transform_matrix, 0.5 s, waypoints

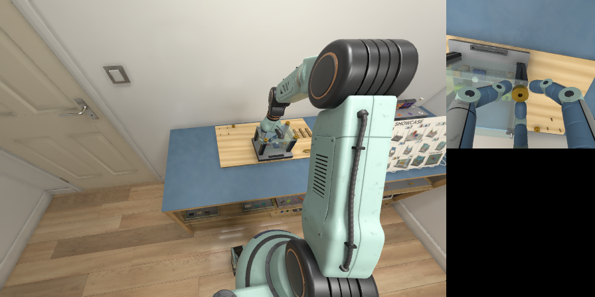R 516 -86 171, -1 0 -100, 34 94 0, 30, tips 0 -23 147, 20 11 147, -19 12 146. Base. Head -7 53. Camera 42 200 764, 60 -8 -80, -13 -99 0
matrix: -0.939 0.345 -0.007 0.516 0.345 0.939 -0.002 -0.086 0.006 -0.004 -1.000 0.171; gripper: 0.030; thumb: 0.000 -0.023 0.147; index: 0.020 0.011 0.147; middle: -0.019 0.012 0.146
base: 0.000 0.000 0.000
head: -0.130 0.925

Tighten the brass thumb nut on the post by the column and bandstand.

matrix: -0.736 -0.677 -0.002 0.516 -0.677 0.736 -0.006 -0.086 0.006 -0.003 -1.000 0.171; gripper: 0.029; thumb: 0.000 -0.024 0.146; index: 0.019 0.012 0.147
